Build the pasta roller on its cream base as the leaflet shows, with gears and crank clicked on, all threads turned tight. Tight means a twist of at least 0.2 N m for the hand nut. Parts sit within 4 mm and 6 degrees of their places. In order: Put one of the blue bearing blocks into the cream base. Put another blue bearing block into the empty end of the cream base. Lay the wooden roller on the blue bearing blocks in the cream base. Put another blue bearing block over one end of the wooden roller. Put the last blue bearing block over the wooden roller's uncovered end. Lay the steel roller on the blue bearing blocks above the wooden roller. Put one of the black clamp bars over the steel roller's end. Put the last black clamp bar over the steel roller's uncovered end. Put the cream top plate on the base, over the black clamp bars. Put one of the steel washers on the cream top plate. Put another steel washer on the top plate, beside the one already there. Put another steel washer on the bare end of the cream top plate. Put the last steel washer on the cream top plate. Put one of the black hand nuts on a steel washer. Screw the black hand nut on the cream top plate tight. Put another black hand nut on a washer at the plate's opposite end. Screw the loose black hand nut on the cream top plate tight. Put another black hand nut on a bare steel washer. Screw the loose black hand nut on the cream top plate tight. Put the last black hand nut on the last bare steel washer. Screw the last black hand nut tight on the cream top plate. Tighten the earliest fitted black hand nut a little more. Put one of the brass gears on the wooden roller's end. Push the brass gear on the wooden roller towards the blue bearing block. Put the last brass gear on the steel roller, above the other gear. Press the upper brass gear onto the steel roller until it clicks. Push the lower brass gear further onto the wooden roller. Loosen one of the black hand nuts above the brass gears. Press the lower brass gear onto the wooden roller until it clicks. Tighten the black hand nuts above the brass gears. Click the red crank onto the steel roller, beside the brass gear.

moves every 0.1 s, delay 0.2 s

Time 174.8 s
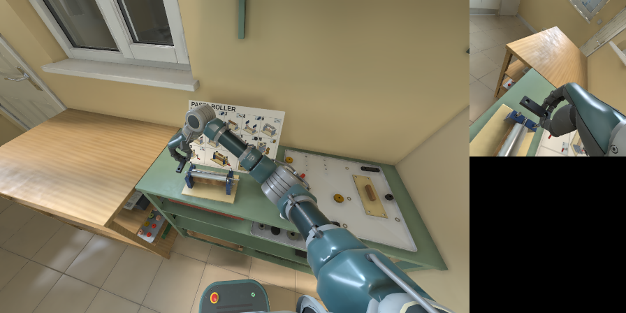C549 R446622351500600500402500518013t515532624i524560625m506560625r490543556l478542551e534601305 E497548

hold
R501500499
R503501499
R504501498499499499500
R505501498498499499500
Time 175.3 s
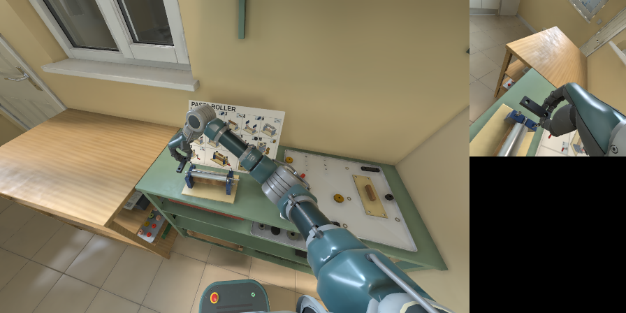C549 R447622351500600500402500518013t515532624i523560625m506559625r490543556l478542551e534601305 E497548

R505500498498499499500
R505501498498499499500
R505501498499499499500
R505501499499499499500
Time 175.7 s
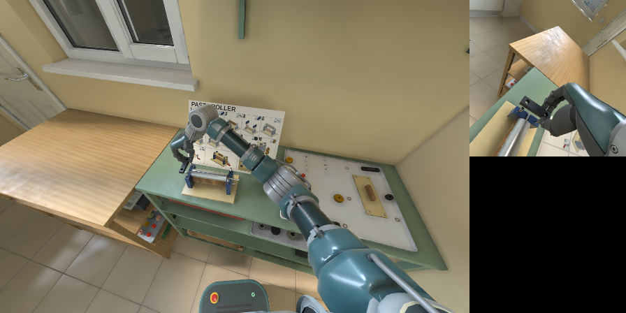C549 R449622351501600497401502517013t515532624i523560625m506559625r490543556l478542551e535601305 E497548

R505501499499499499500
R503502499499499499500
R501504500
R499504500
